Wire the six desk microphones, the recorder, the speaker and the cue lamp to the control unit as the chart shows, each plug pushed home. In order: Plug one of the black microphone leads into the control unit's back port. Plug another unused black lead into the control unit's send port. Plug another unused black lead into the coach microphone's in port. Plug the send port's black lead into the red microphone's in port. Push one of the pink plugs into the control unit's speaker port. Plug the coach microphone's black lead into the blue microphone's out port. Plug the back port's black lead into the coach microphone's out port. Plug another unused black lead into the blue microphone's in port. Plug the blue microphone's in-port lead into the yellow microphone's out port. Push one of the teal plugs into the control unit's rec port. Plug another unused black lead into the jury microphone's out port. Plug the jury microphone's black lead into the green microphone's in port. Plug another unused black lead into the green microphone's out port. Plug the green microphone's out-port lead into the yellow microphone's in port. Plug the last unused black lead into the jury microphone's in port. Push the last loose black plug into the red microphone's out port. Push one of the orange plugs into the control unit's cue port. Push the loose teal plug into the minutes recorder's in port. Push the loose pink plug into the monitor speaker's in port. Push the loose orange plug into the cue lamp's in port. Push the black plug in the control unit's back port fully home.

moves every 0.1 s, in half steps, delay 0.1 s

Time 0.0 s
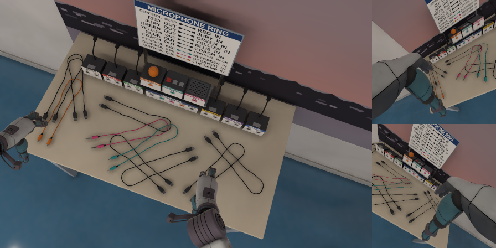C570 R531777287500600499528501596119t521486652i530630654m506630655e567727155 L383783334500600499472499404119t522514652i530370654m506370654e278782281

hold
R500496500 L500496500
R500488500e499488498 L500490500e505504507
R499478498e497476497 L499480498e511502511
R499468498e494466496 L499470498e511492511
R499462498e494460496 L499460498e513484510
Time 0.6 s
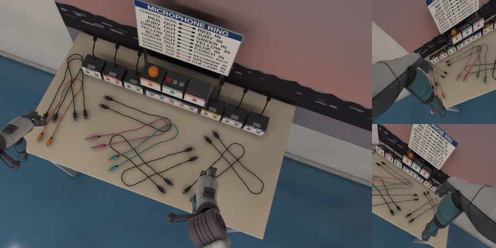C570 R531772287500600499528501596119t521486652i530630654m506630655e566723154 L383779334500600499472499404119t522514652i530370654m506370654e279782283

R500452500e494454496 L500452500e514478512
R500448500502500499500e491450495 L500448500e515474511
R500450500e493452494 L500452500e513472510
R500456500e494454496 L500454500e509470505
R500458500e495456498 L502458499502500499500e508468503
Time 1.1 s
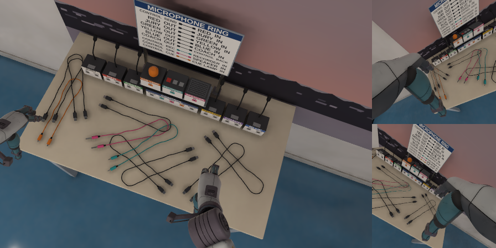C570 R531760287501600500528500596119t521486652i530630654m506630655e565711153 L382766334500600499472499404119t522514652i530370654m506370654e283775285

R500460500e495458498 L500460500e505470502
R500460500e497458497 L500462500e505470502
R499458498e497456497 L500458500e507466501
R499454498e494452496 L500454500e508462503
R500456500e494452496 L499454498e507464501
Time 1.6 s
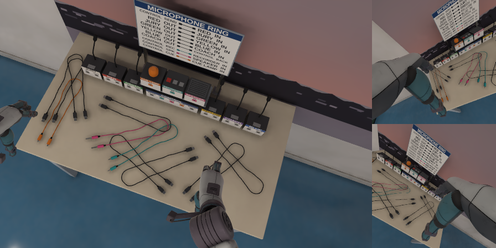C570 R531748286501600500528500596119t521486652i530630654m506630655e563699152 L383754334500600500472500404119t522514652i530370654m506370654e284766286

R500458500e494454496 L499458498e506464500
R500460500e496456495 L500460500e506464500
R499458498e496456495 L500460500e506464500
R500458500e496454495 L500458500e506464498
R500458500e494452496 L499458498e503462497
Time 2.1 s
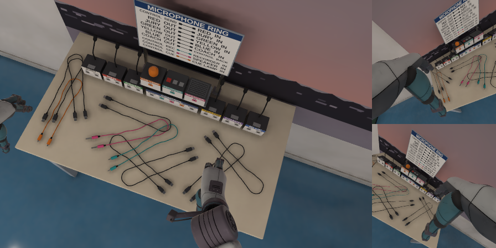C570 R531737286500600500528500596119t521486652i530630654m506630655e562687152 L382743334500600500472500404119t522514652i530370654m506370654e286757285

R499460498502500499500e493452494 L499460498e502462495
R499458498e493450494 L499458498e504462494
R499456498e493446494 L500456500e504460494
R500454500e491442495 L502454499502500499500e503456492
R500454500e491442495 L502454499e505456491
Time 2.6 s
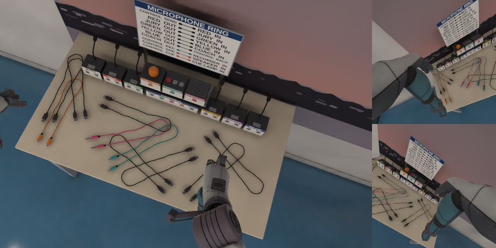C570 R530726286501600501528499596119t521486652i530630654m506630655e560674150 L382732333501600500472500404119t522514652i530370654m506370654e287747284

R500456500e491442495 L499454498e504456490
R500456500e489440494 L497456499e504458488
R500458500e487442495 L498460501e505460487
R500464500e488446496 L501466502e508464488
R501474502e489448500 L501476502498500501500e506468484
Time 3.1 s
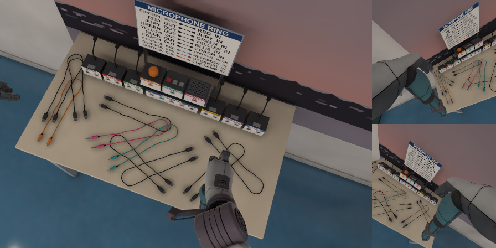C570 R530715286501600500528499596119t521486652i530630654m506630655e557659150 L382721333501600501472501404119t522514652i530370654m506370654e288736281

R502486506498500501500e490454502 L502486504e504474483
R502496506e494472507 L502496506e507490491
R502510506498500501500 L502510506498500501500e509508501
hold
hold
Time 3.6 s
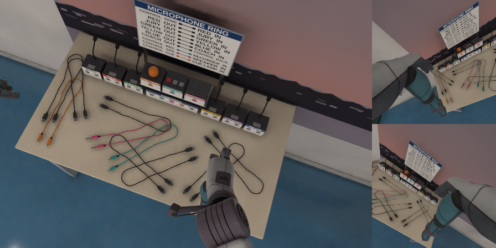C570 R531715287500600499528501596119t521486652i530630654m506630655e555652152 L383721334500600498472498404119t522514652i530370654m506370654e289735279

hold
hold
B502500500
B510498498
B522496496
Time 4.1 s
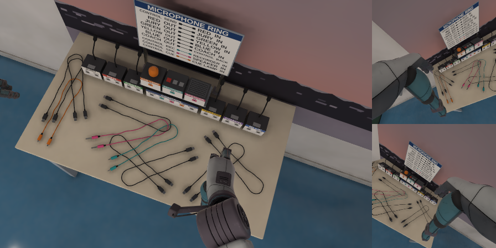C570 R531714287500600500528500596119t521486652i530630654m506630655e556652152 L383720334500600499472499404119t522514652i530370654m506370654e290734280

B536494494
B548493492
B557491491
B563490490
B565489490
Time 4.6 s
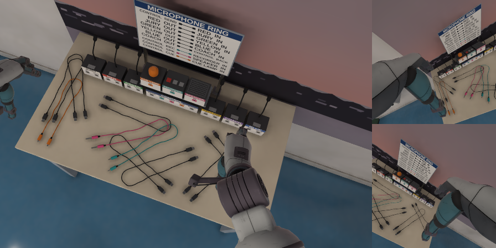C570 R546714308500600499531501595119t521486652i530630654m506630655e567653171 L400721359500600499469499405119t522514652i530370654m506370654e304734307

B563489489
B558490490
B551492491
B542493493
R495496494 B530495495
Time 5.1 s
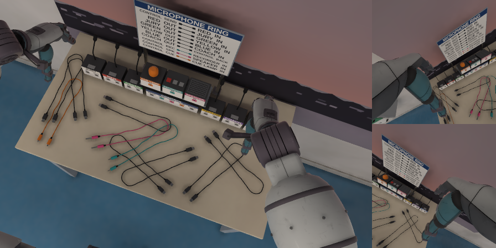C570 R565715330500600499534501594119t521486652i530630654m506630655e580652191 L420721386500600499466499406119t522514652i530370654m506370654e323734336

B516498498
hold
hold
hold
hold
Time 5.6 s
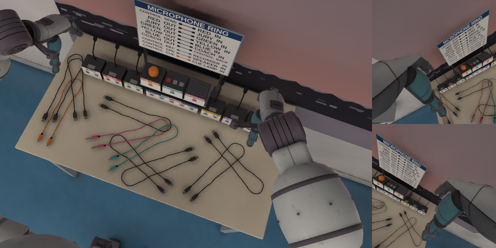C570 R565713331500600500535500594119t521486652i530630654m506630655e581652194 L421719388500600499465499406119t522514652i530370654m506370654e325734340

hold
hold
hold
hold
hold
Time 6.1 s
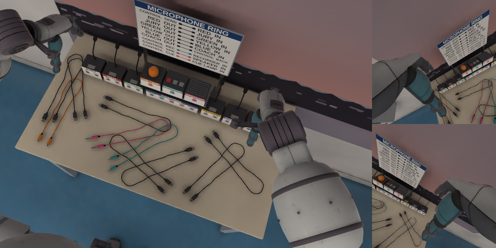C570 R566714333500600499535501594119t521486652i530630654m506630655e582652195 L422720390500600499465499406119t522514652i530370654m506370654e325734340

hold
E501501
E511508
E524518
E529522
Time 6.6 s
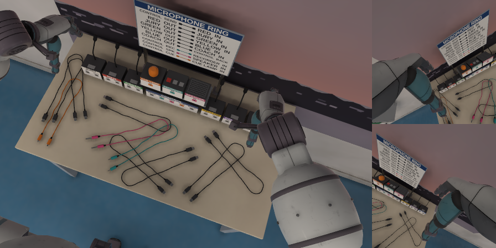C570 R566714332500600499535501594119t521486652i530630654m506630655e582652195 L422720389500600499465499406119t522514652i530370654m506370654e325734340

hold
hold
hold
hold
hold
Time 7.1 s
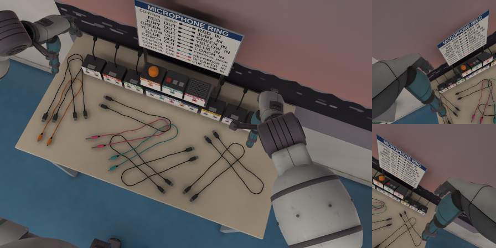C570 R566714332500600499535501594119t521486652i530630654m506630655e582652194 L422720389500600499465499406119t522514652i530370654m506370654e325734340

hold
hold
hold
R505502496
R514510493499502498500
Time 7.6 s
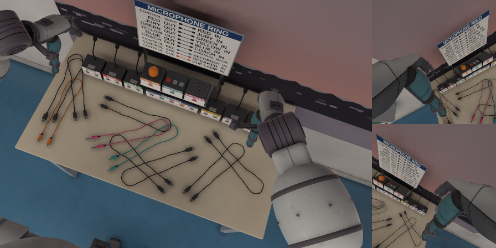C570 R566714332500600499535501594119t521486652i530630654m506630655e582653194 L421720389500600499465499406119t522514652i530370654m506370654e325734340

R527518486499504496500
R539526479498506494500
R551534471497508491500
R559544463496508489500
R565552457496510489500
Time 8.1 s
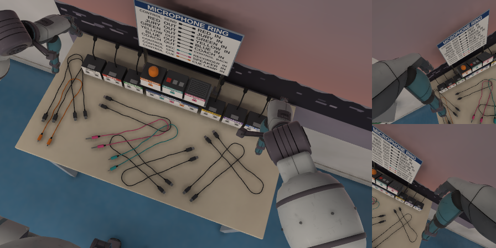C570 R577722325506600497540500592119t521486652i530630654m506630655e584656189 L422720389500600499465499406119t522514652i530370654m506370654e325734340

R569562451496510489500
R573570443495510487500
R573578439494510485500
R570584436494510483500e515538458
R563592434492510484500
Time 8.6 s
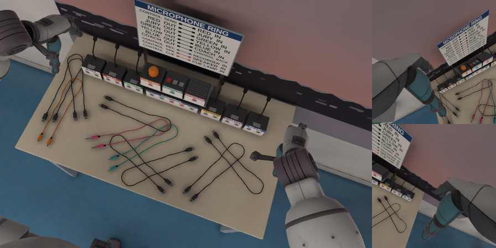C570 R596740311517598492548499588119t521486652i530630654m506630655e589667178 L422720389500600499465499406119t522514652i530370654m506370654e325734340

R554596433493508486500
R545602437494504485500
R534602443494498485500e520564461
R524600451494494485500e521568465
R518594461495486487500e518568468
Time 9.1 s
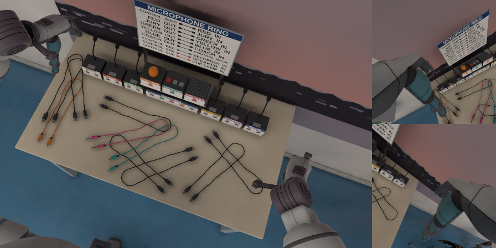C570 R608766295529595488549497587119t521486652i530630654m506630655e594683168 L422720389500600499465499406119t522514652i530370654m506370654e325734340

R512586474497478486500e514566469
R504580488498470488500e514566474
R501572497498464488500e511564479
R500564504497460486500e510560481
R493566511497458486500e510560488
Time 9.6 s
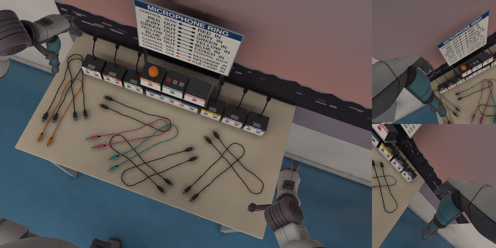C570 R610786292542591495522495597119t521486652i530630654m506630655e598700161 L421720389500600499465499406119t522514652i530370654m506370654e325734340

R489560517499458485500e509552488
R482558520499458485500e509552495
R476552522501458485500e508550497
R472550523501458485500e508546499
R470548522501460485500e508544504
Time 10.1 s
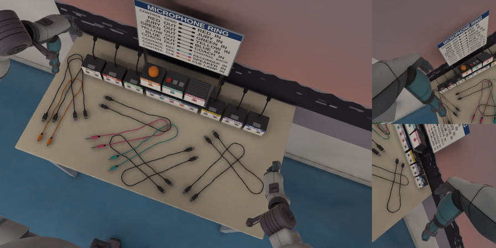C570 R605800298552584513483495598119t521486652i530630654m506630654e600713160 L422720389500600499465499406119t522514652i530370654m506370654e325734340

R465546521503462484500e507540506
R463542522503464486500e506536511
R463536522503466486500e506530511
R465528521503468486500e505528509
R466528517502472489500e505528513
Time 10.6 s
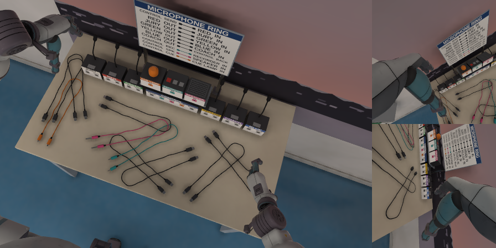C570 R596810305556576532452498588119t521486652i530630654m506630654e602723162 L422720389500600499465499406119t522514652i530370654m506370654e325734340

R469524515503474490500e504524511
R473520514504478492500
R478514510504482492500
R481514507502488495500
R487508505501492497500
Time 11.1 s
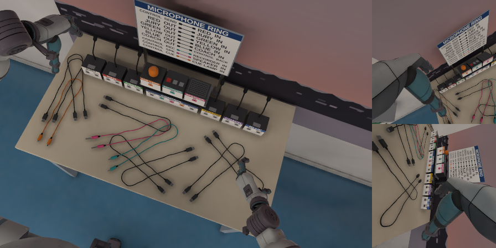C570 R589815308554571544437500578119t521486652i530630654m506630654e602727165 L422720389500600499465499406119t522514652i530370654m506370654e325734340

R493504505
R498502501500498500500
R500500500
hold
hold
hold
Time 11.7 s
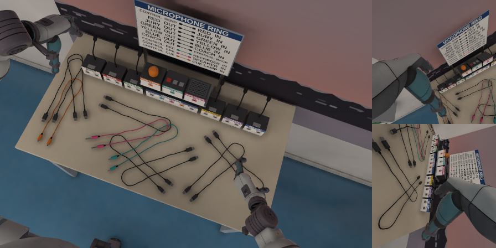C570 R588815309554571546435500576119t521486652i530630654m506630654e603727165 L422720389500600499465499406119t522514652i530370654m506370654e325734340

Ri498500500m500488500
Ri495500500m500459491
Ri493500499m501435465
Ri494500499m502444445
Rm499471458
Rm501491476
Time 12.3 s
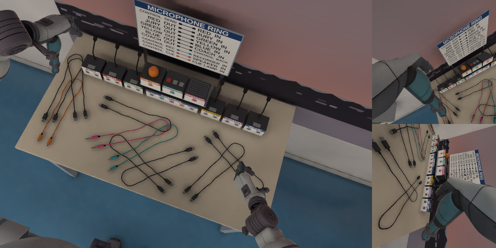C570 R588815309554571546435500576087t521486652i524629653m507558608e603727165 L422720389500600499465499406119t522514652i530370654m506370654e325734340

Rm501498490
hold
hold
hold
hold
R491504505500502500500t500503501i500490502
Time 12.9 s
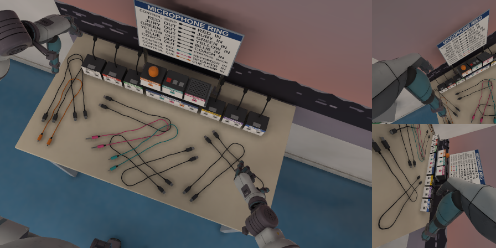C570 R588815309554571546435500576085t521486652i522629653m508554593e603727165 L422720389500600499465499406119t522514652i530370654m506370654e325734340

R481510513t500507501i500486502
R468514523503504501500t500509501i500485501
R460518530503508501500t500510500i500489500
R449522536503510503500t500510500i500490500
R444526538503510503500t500510500i500490500
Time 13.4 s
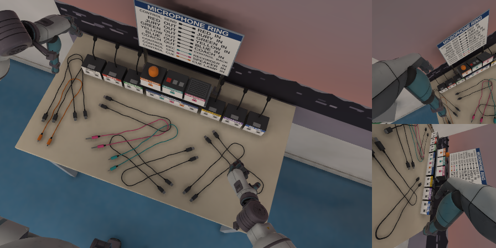C570 R580819315555571544440498580061t522500653i522608654m508554593e605736173 L422720389500600499465499406119t522514652i530370654m506370654e325734340

R439528542505510502500t500510500i500489500e508560561
R437528544505510502500t500511500i500489500
R436526545505510502500t500511500i500490500
R435530543505512502500t500511500i501490500
R433530544505512502500t500511500i501489500
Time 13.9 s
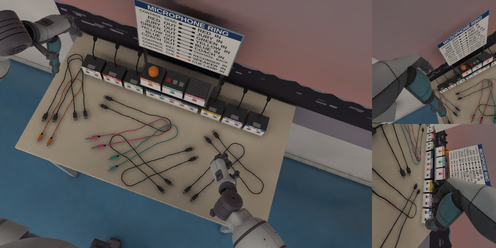C570 R564826326557571541448493585036t522517653i522592655m508554593e605753189 L422720389500600499465499406119t522514652i530370654m506370654e325734340

R436530545505512502500t500510500i501489500
R436530545504510500500t500510500i500496500e483574575
R436530545504510500500t500510500i500496500e477572577
R436528545505512502500t500506500i500501500e472574574
R435530543505512502500t500505499i501491499m500500499e464576571
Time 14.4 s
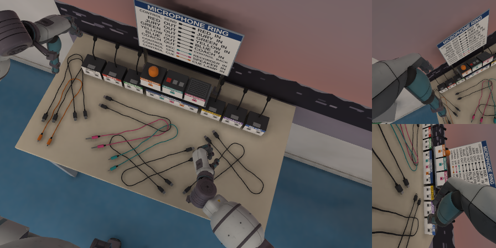C570 R548834338560570538457488590016t522531653i523582655m508554593e600773209 L422720389500600499465499406119t522514652i530370654m506370654e325734340

R437532542505510502500t499500500i500499500m501500500e461574568
R439530542504510500500t500502500i500499500e458568565
R444532538504510500500t501507499i501495499m500500499e456564559
R449532534504508500500t502518495i503483495m500500496e457556550
R459538528504506500500t500500501i500502501m500500501e461550540
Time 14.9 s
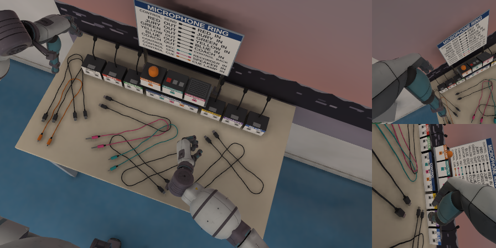C570 R532842348562570535466484593001t523541651i525572653m509554591e589790225 L422720389500600499465499406119t522514652i530370654m506370654e325734340

R468536523504506500500i498509502m500500502e467540531
R478538515t499492502
R487536511502502499500
R491534505
R493528505
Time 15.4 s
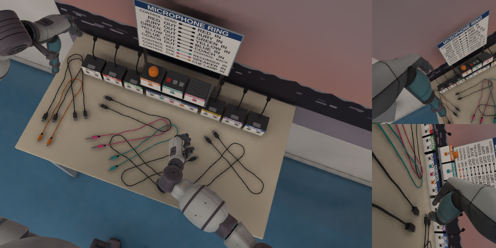C570 R527852352563569534469482593011t522536653i523580655m509554593e583798229 L422720389500600499465499406119t522514652i530370654m506370654e325734340

R495520504500500500500
R497516503
R498508501
hold
hold
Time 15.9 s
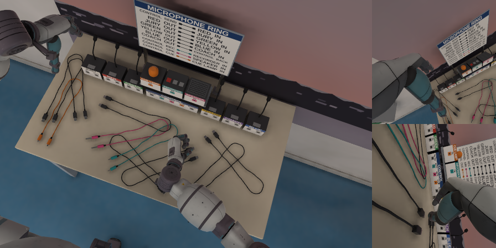C570 R526855352564569534469482593011t522536653i523580655m509554593e581800230 L422720389500600499465499406119t522514652i530370654m506370654e325734340

hold
R499502498
R500504496501502502500
R500506494
R499506492
R499508492
R499508492500502500500
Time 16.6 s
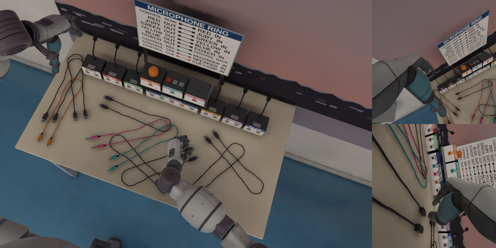C570 R526856351563570534470482594011t522536653i523580655m509554593e581800228 L422720389500600499465499406119t522514652i530370654m506370654e325734340

R499508492
R499506492
R499508492500502500500
R499508492
R500508494
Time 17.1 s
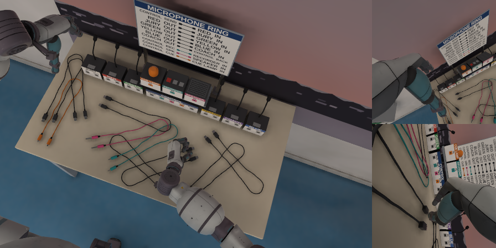C570 R526858349564570533471482594011t522536653i523580655m509554593e580802227 L422720389500600499465499406119t522514652i530370654m506370654e325734340

R500510496
R499512498
R500512500
R500510500
R500510500e501498502
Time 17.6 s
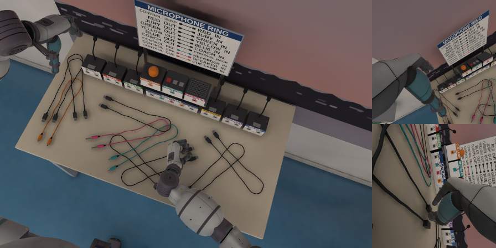C570 R526861348564570533471482594011t522536653i523580655m509554593e580803226 L422720389500600499465499406119t522514652i530370654m506370654e325734340

R500510500
R501506502
R500508500
R500504500
R500506500
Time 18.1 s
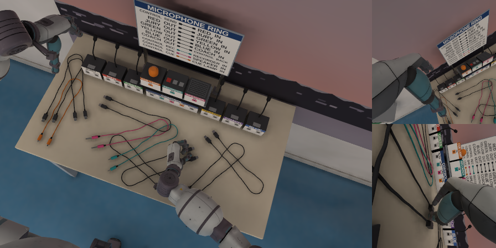C570 R526863348564570533471482594011t521536653i523580655m509554593e579803227 L422720389500600499465499406119t522514652i530370654m506370654e325734340

R500500500
Rt501499501
Rt502499501
hold
hold
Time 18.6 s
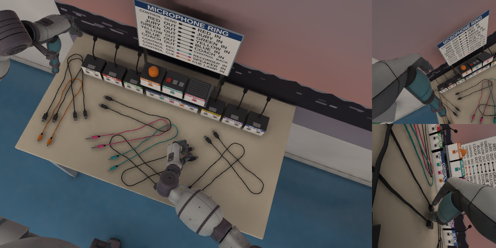C570 R526863348564570533471482594011t521536653i523580655m509554593e579803227 L422720389500600499465499406119t522514652i530370654m506370654e325734340

hold
R503508501
R502514499
hold
Rt504498501
R503508501t506497501
hold
Rt505500501i500499500
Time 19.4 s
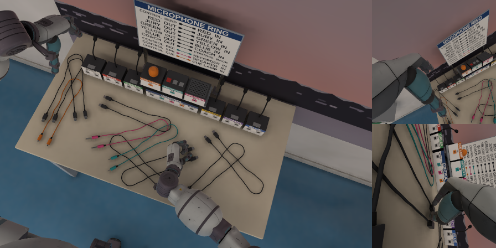C570 R526864348564569533471482594010t518537653i523580655m509554593e579803227 L421720389500600499465499406119t522514652i530370654m506370654e325734340

Rt504504500i501496500
hold
Rt504505500i501496500
Ri500496500
Rt504504500i500496500
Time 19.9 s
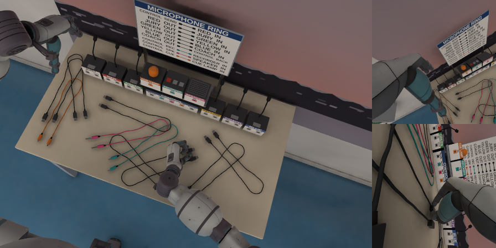C570 R526864348564570533471482594004t517541653i524576655m509554593e579803227 L422720389500600499465499406119t522514652i530370654m506370654e325734340

Rt504500500i499500500
Rt505506498i501495498m500500499
Rt505513497i502488496m500499496
Rt506518495i503484495
Rm500500496
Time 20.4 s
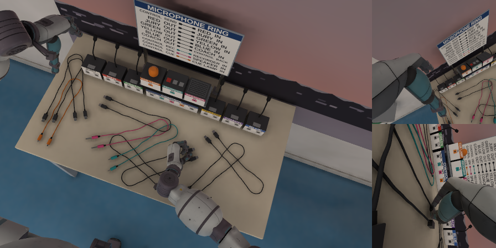C570 R526864348564570533471482594000t517543652i524573654m509554590e579803227 L422720389500600499465499406119t522514652i530370654m506370654e325734340

Ri502485495m500500496
Rm500500496
Rm500500496
hold
Rm500500496
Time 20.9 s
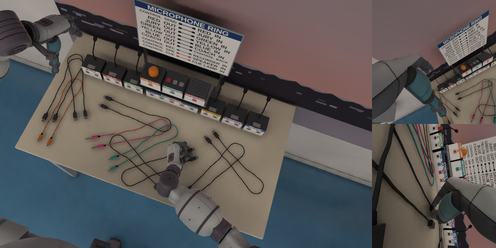C570 R526864348564570533471482594000t517543652i524573654m509554584e579803227 L421720389500600499465499406119t522514652i530370654m506370654e325734340

hold
R500498500m500501497
R501490502
R501474508500494500500t505514496i502488496m500501498
R500458517500490500500t503509498i501493498m500501498
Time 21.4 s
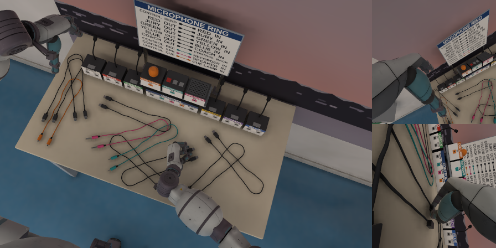C570 R526862348563570534470482594001t518543653i524573654m509555579e580802227 L422720389500600499465499406119t522514652i530370654m506370654e325734340

R502448533501482502500t503508498i501494498
R502450546501474502500t503507498i501495498e530452517
R505458554500468500500t503508498i501493498e534446517
R507472553500464500500t502510497i501491497e531448514
R504488545501462502500t502512497i501489497e529454509
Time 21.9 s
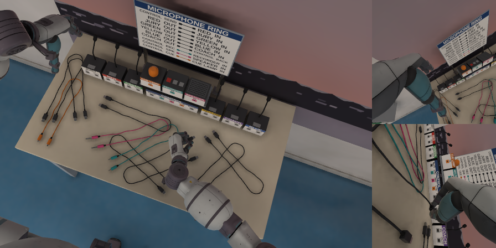C570 R526851360554569548449482584002t519542653i524574654m509556578e587791230 L422720389500600499465499406119t522514652i530370654m506370654e325734340

R506496540501460502500t502513496i502487496
R507502536501460502500t503515496i503486496
R509502535501462502500t503516495i503484495m500500501
R509504535498462501500
R507504538498460501500t503516495
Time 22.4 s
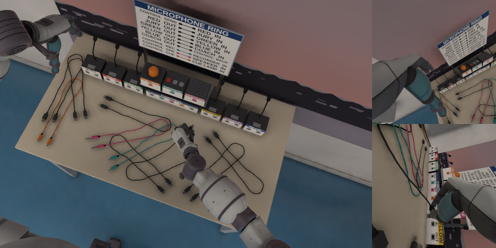C570 R527851370535569563424482563001t518543653i525573655m509556579e592780234 L422720389500600499465499406119t522514652i530370654m506370654e325734340

R508504540501462502500
R507506538501464502500
R505510537498468501500
R504512539498474501500
R500518536498484501500
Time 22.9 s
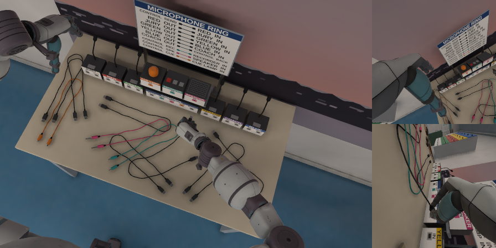C570 R527852381515569571409482538001t518543652i525573655m509556579e594768246 L422720389500600499465499406119t522514652i530370654m506370654e325734340

R497522533498490501500t503513496i501487495
R496518525t503508498i500493497m500500499
R499510515500498500500t503506498i500494498
R501506504
hold
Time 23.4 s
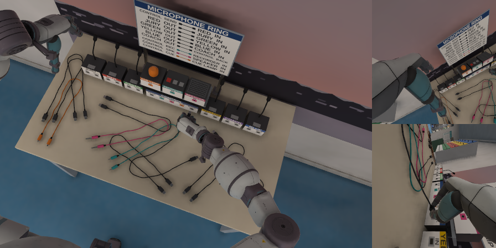C570 R527856386512569571408481533002t519542652i524574655m509556578e591767252 L422720389500600499465499406119t522514652i530370654m506370654e325734340

R500500500
hold
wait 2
R501502504499498498500
R503504508499498496500t501507499m500500501
R505506513499496496500
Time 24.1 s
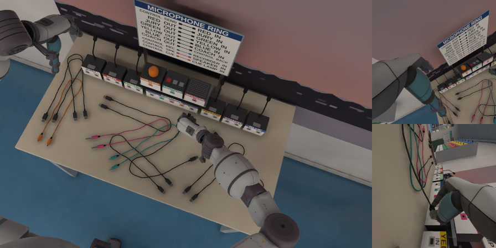C570 R527856387512569571407482533002t519542652i524574655m509556578e591766254 L422720389500600499465499406119t522514652i530370654m506370654e325734340

R506508515499496496500
R506506517499498496500
R507504519
R506500517
R504498516
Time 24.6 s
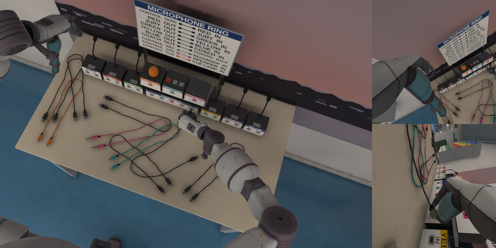C570 R528858391512570571406485531002t519542653i524574654m509556579e589764259 L422720389500600499465499406119t522514652i530370654m506370654e325734340

R505498513t500509497i502492497
Rt500511497i502490497
Rt500513496i502489496
Rt501514496i502487496
Rt502515495i502485495
